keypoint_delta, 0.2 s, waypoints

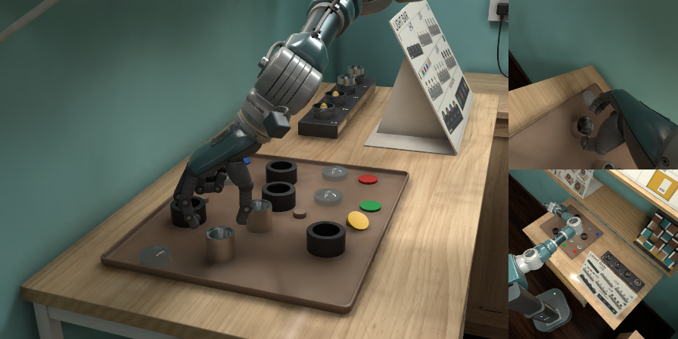R -66 423 826, 0 100 1, -100 0 0, 52, tips 15 13 124, 24 81 125, 6 80 125, -10 41 66, -21 39 60. Base. Camera 494, -1 39 92, 100 3 0

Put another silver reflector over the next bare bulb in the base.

R501503501504500499495500497t500500500i500501500m500500500l500500500 B500500500
